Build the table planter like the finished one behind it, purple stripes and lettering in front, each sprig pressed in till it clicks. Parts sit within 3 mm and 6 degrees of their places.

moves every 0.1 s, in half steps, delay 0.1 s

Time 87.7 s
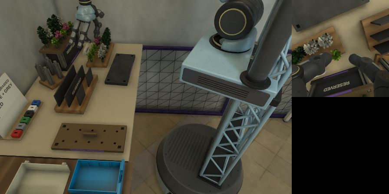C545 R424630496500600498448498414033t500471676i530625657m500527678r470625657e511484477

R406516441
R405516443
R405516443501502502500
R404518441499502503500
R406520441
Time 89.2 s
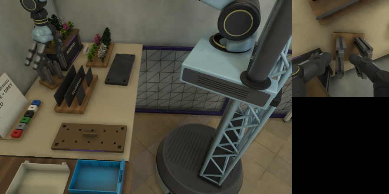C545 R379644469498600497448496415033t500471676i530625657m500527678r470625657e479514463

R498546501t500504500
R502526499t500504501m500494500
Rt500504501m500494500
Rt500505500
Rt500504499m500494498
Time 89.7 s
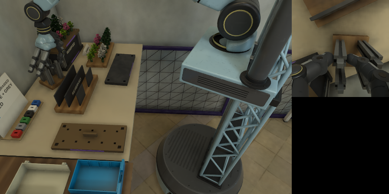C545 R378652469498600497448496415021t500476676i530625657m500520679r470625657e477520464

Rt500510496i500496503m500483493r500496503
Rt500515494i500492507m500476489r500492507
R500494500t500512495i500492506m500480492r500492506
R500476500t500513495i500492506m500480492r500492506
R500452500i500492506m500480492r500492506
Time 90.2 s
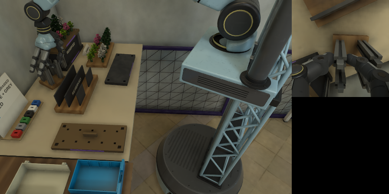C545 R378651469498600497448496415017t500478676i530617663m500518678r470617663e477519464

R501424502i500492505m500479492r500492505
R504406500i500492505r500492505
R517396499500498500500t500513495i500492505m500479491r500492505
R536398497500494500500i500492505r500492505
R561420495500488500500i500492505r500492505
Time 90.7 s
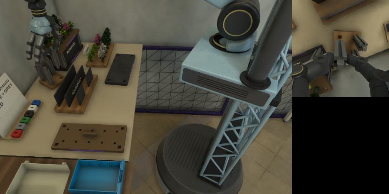C545 R381629469497600497449496414017t500478676i530606671m500518678r470606671e483507463

R586446493499484498500
R602478493501482497500
R609500494501482497500m500480492
R610514491499480498500
R610518491499480498500
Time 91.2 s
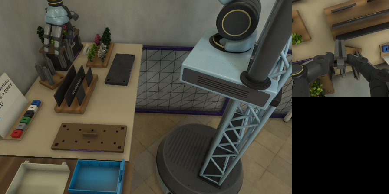C545 R405621467498600497462497407017t500478676i530599675m500518678r470599675e500487464

R612520492499480498500
R610522491499480498500
R606530493499482498500
R600544493499482498500
R585564494499484498500
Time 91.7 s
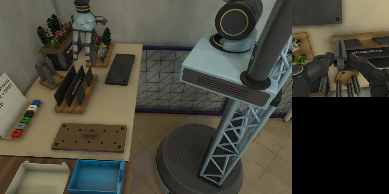C545 R434627464498600497480496402017t500478676i530599675m500518678r470599675e514475466

R566578495499488498500
R539576498
R517560499500498500500
R505534498
hold
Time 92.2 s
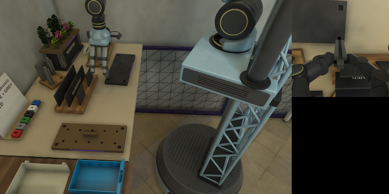C545 R447645463499600496487496401017t500478676i530599675m500518678r470599675e512479469

hold
hold
R502506499502498499500
R505512498502496499500
R505512496
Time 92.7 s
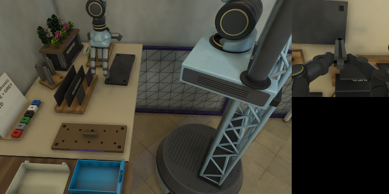C545 R447646463499600497488497401017t500478676i530599675m500518678r470599675e510479468

R502512499
R501512502
R501512502
R500512500
R500514500
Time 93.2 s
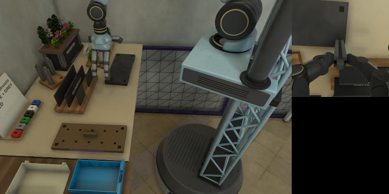C545 R447650463499600497489497401017t500478676i530599675m500518678r470599675e508481469

R500514500
R500510500
R502506499
hold
R500500500
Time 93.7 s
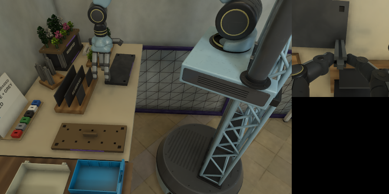C545 R447652463499600497489497401017t500478675i530599675m500518678r470599675e506483469

hold
Rt500509497m500484494
R502498499t500503499m500495498
Rt500499500m500501500
R500498500
Rt500499500
Rt500499500m500500499
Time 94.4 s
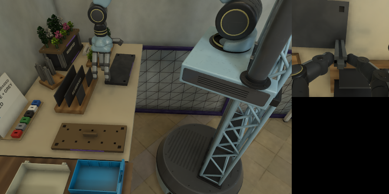C545 R447652463499600497489497401021t500476676i530599675m500521678r470599675e506483469

Rt500497500m500502500
R500496500t500493500i500509495m500507500r500509495
R500478500i500515491m500507500r500515491
R500456500t500497500i500515491m500505500r500515491
R496444500i500512491m500501500r500512491
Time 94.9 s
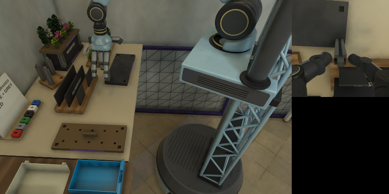C545 R447649463499600497489497401033t500470676i530609669m500527678r470609669e507482469

R482444499500502500500i500509493r500509493
R447456493500508500500e498492481
R415470489499514498500i500507494r500507495
R393488486499518498500r500505496
R390498487500518500500i500505496r500506495
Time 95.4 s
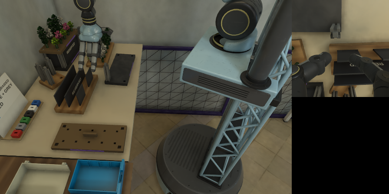C545 R434637461499600497482497402033t500470676i530619662m500527678r470619662e510478465

R390500487500518500500
R390500487500518500500
R390502487501518502500i500505496
R391502486501518502500
R391502486501518502500
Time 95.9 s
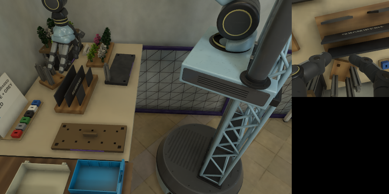C545 R404638458500600497465497406033t500470676i530623659m500527678r470624658e494492462

R390504487501518502500
R390506487501518502500
R396506487501516502500
R415512491501514502500
R440516493501510502500
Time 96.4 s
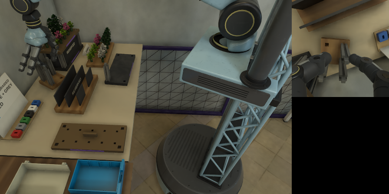C545 R376639455500600497450498413033t500470676i530625657m500527678r470624658e478511455

R471510498
R491502500
R501498502499500503500
hold
R501504502
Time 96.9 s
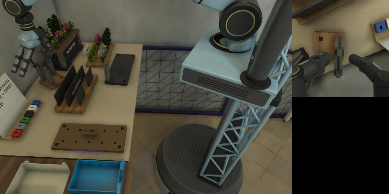C545 R370641454499600497447497415033t500470676i530625657m500527678r470624658e474519453

R501524502
R501546502499500503500t500502500m500498500
R499554503t500505500m500495500
R501546502m500495500
R500526500t500505500m500495500
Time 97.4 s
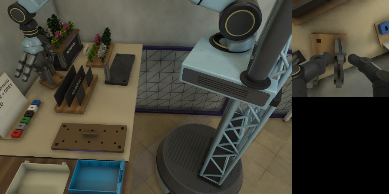C545 R370650454498600497448496415028t500473676i530625657m500524678r470624658e472523454

Rt500505500m500495500
Rt500505500m500496500
Rt500503499i500499501m500494498r500501499
Rt500510496i500495504m500483493r500498502
Rt500516493i500493506m500473488r500493505
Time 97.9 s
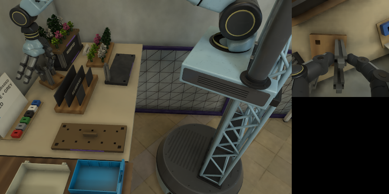C545 R370652454498600497448496415020t500477676i530624657m500520678r470623658e471525454

R502496499t500515494i500493506m500476490r500491508
R502478499t500516494i500492506m500476490r500491507
R504452498i500492506r500494504
R513422494i500492506m500475489r500495503
R524404490i500492505r500494504
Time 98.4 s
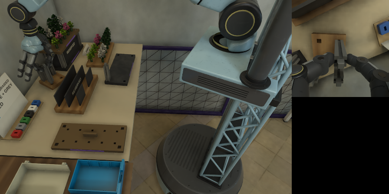C545 R370645454497600497448496415017t500478675i530613666m500519677r470611668e473521454

R536398488t500516494i500492505r500493504
R550402489499498498500
R569414494501494497500i500493504r500496502
R586430497501490497500r500496502
R600456504499488498500r500495502
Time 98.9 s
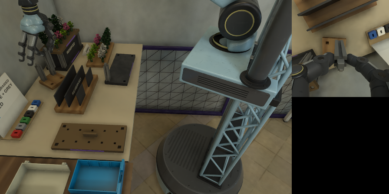C545 R384621452497600497450496413017t500478675i530602673m500519677r470603673e485499453

R609476509499486498500
R612492512499486498500i500498501r500496502
R613498509499484498500r500496502
R613502514499484498500
R613502514499486498500
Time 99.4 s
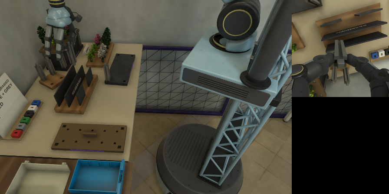C545 R413616454497600497462496408017t500478675i530599675m500519677r470596676e505479456

R613502514499486498500
R613502514501486497500
R613502514501484497500
R612502512499484498500
R612510512499486498500
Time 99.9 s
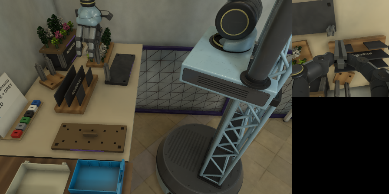C545 R443617457498600497475497403017t500478675i530599675m500519677r470595676e524466458

R608522512499486498500
R594546511499488498500
R579570511499490498500
R553592507501492497500
R529600502
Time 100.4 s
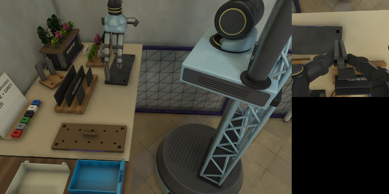C545 R469629460499600496486496401017t500478675i530599675m500519677r470595676e533462460

R511588500
R503566501500500500500
R501534502
R500510500
hold
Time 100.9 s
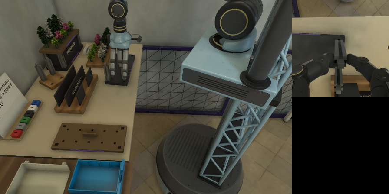C545 R471646460499600496488496401017t500478675i530599675m500519677r470595676e519471465

hold
R498502501
R498506501497498499500
R498508501
R500510500
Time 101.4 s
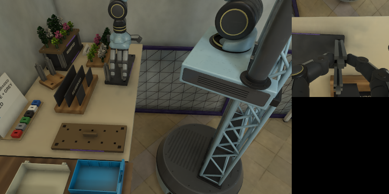C545 R471647460500600496488496401017t500478675i530599675m500519677r470595676e518472465

R501512497
R500512500
R499514503
R500514500
R502512499
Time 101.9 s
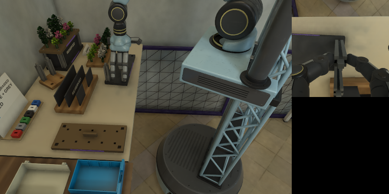C545 R471650460500600495488495401017t500478675i530599675m500519677r470595676e516474466

R502510499
R500506500
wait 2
R500500500t500512496i500499500m500481493
R500498500t500504499m500493498
Rt500499500i500501500m500501500
Ri500501500
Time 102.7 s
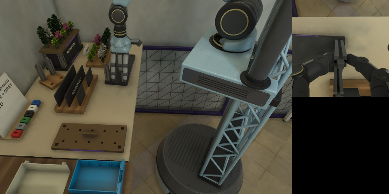C545 R471652460500600495488495401018t500478676i530598675m500519678r470595676e514475466

Rt500499500
Rm500500499
R500498500t500497500m500502500
R500482500t500494500i500508495m500506500r500510495
R500460500t500493500i500514491m500506500r500517491
R497446499500498500500t500496500i500519487m500504500r500519489
R487442501500496500500t500499500i500516489r500516489e542470490
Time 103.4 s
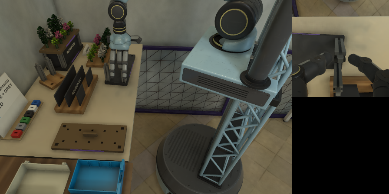C545 R471646460500600496488495401032t500471676i530608669m500526678r470607671e518473466

R455454502500488500500i500512491r500512491e519488498
R420468502499478498500i500507494r500510492e490512511
R395484504499470498500i500503497r500507494
R388494503500468500500i500504496
R389498501501468502500
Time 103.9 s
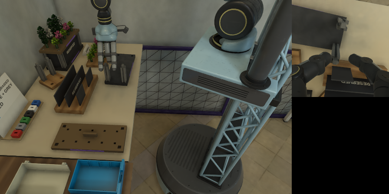C545 R452637461501600495507495400033t500471676i530620661m500527678r470623658e519472467

R390500502501470502500r500502498
R388502503501470502500
R388502503501468502500r500503497
R389500501501468502500
R392500502501470502500
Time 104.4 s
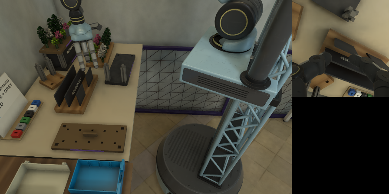C545 R423637461503600496536495407033t500471676i530621660m500527678r470622659e505486473

R391502504501470502500
R390502502501468502500
R390502502501468502500
R390500502502470504500
R391502504502470504500
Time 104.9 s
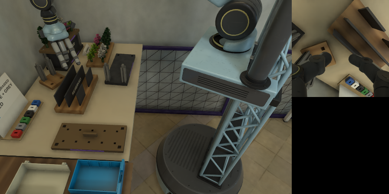C545 R393637462504600497561495421033t500471676i530621660m500527678r470622659e490505475

R390502502502468504500
R398504501501470502500
R409504501501474502500
R418506503502478504500
R432512504502482504500
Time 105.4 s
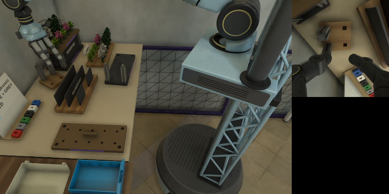C545 R366638463504600498580495440033t500471676i530621660m500527678r470622659e474530469

R450516500502486504500
R473510499
R494500501501498502500
R500496500
hold
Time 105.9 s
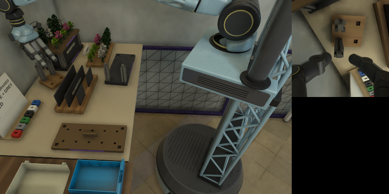C545 R357640464503600498585496447033t500471676i530621660m500527678r470622659e467545462

hold
R497514497
R493530494
R493544494
R497544497t500502500i500504497m500499500r500502498
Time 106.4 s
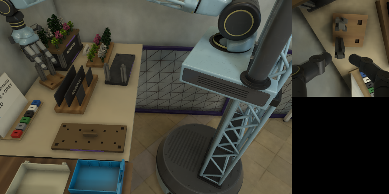C545 R356645462503600498585497447033t500471676i530621660m500527678r470622659e467547461

R500536500t500505500m500496500
R502530499
R500520500t500505500m500496500r500503497
R500506500t500505500m500496500
Rt500505500m500496500
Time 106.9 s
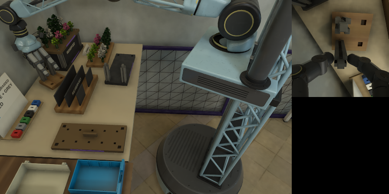C545 R356653462503600498585497447024t500476676i530624657m500523678r470621660e465553460

Rm500496500
Rt500504499i500499501m500493498r500503497
Rt500512495i500495505m500480492r500500499
R500496500t500518492i500493506m500471487r500496503
R500476500t500517493i500492506m500475489r500494505
R500450500t500517493i500491507m500475489r500495504
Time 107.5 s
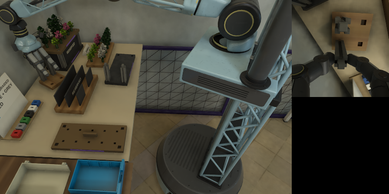C545 R356652462503600499585497447017t500479675i530620661m500520678r470616664e465553461

R503422501i500494505r500496503
R505404502t500516494i500497502
R517394508500504500500i500498501r500497502
R532398512500510500500
R555424522500516500500i500496502m500476490r500498501
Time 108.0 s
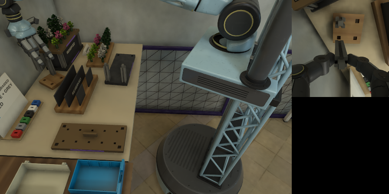C545 R357632463502600499584497446017t500479675i530609670m500520678r470610669e469539462

R575452531497520499500i500495503
R590482537497526499500i500495503r500498501
R599504542499528498500t500515494i500495503r500496502
R603518540499530498500
R602522543499530498500i500498501r500496502
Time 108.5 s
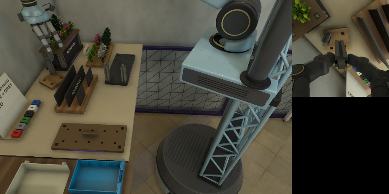C545 R377622471501600498572498430017t500479675i530603673m500520678r470606671e485512474

R602524543499530498500r500495502
R604524542499528498500
R604524542499528498500i500499500r500495502e559454531
R604522542497530499500r500495502e558458527
R602522543497530499500e555460520
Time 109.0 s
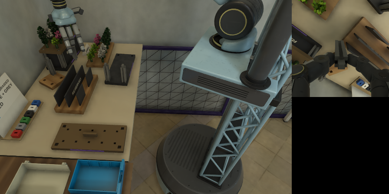C545 R405628482501600498550498413017t500479675i530600674m500520678r470599674e501496482

R601522541499528498500i500497501e550462515
R601524541499528498500
R602524543499530498500i500496501
R604524542499530498500
R603524540499528498500
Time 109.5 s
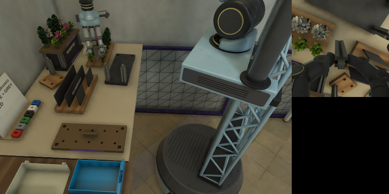C545 R433635493500600497524497403017t500479675i530596676m500520678r470595676e516486486

R602524543500528500500
R600524548500528500500
R596522554499526498500
R592522560499522498500
R585520570501516497500
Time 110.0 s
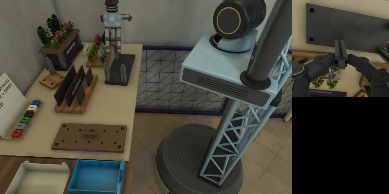C545 R459641505499600496498496400017t500479675i530595676m500520678r470595676e528480490

R578518579502512499500
R563514573500508500500
R545512559
R522506536
R508502514
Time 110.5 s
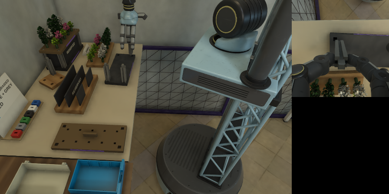C545 R478645523499600496488496401017t500479675i530595676m500520678r470595676e538481499

hold
hold
R498504501499500498500
R497508503497498499500
R497512503
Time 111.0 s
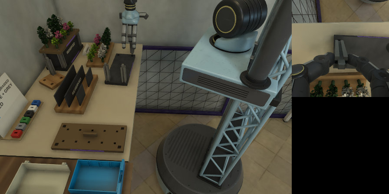C545 R479646525500600496488496401017t500479675i530595676m500520678r470595676e539481500

R499512503498500501500
R499512498
R500512500
R500512500
R500514500
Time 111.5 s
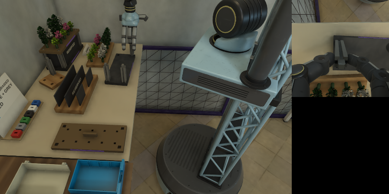C545 R479649526499600495488495401017t500479675i530595676m500520678r470595676e538484503

R500514500
R500512500
hold
hold
hold
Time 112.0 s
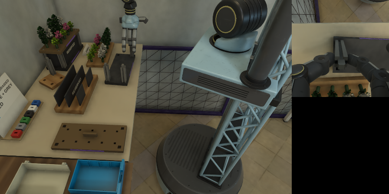C545 R479652526500600495488495401017t500479675i530595676m500520678r470595676e536486504

R500498500t500508498m500487496
R500496500t500501500m500499500
Rt500499500m500501500
hold
Rt500499499m500500499
Rt500499499i500502499m500500499r500502499
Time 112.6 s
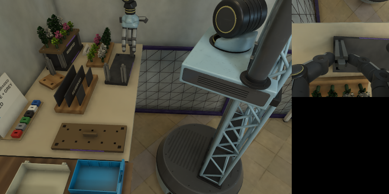C545 R479652526499600495488495401021t500478676i530595676m500522678r470595676e536486504

R500498500t500495500i500504498m500504500r500504498
R500480500t500493500i500516492m500506500r500515492
R500458500i500520489m500505500r500520488
R499442498t500497500i500516490m500502500r500519488
R491436495i500514490r500515489
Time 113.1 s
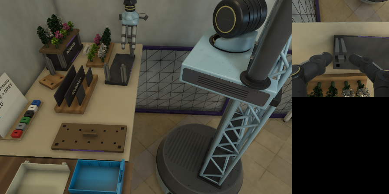C545 R479646526499600495489495401033t500471676i530611667m500527678r470611667e539483502

R460442483500504500500i500510492r500509493
R427452469500508500500i500508494r500506495
R405472457499510498500r500504497
R399490455499512498500i500502498
R398502455500512500500
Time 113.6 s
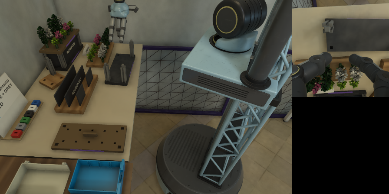C545 R463634519500600495483495402033t500471676i530624657m500527678r470624657e536478494

R397504453501512502500
R397504454501510502500i500504496
R397504455502510499500i500505496
R397506455502512499500
R397506454501512502500
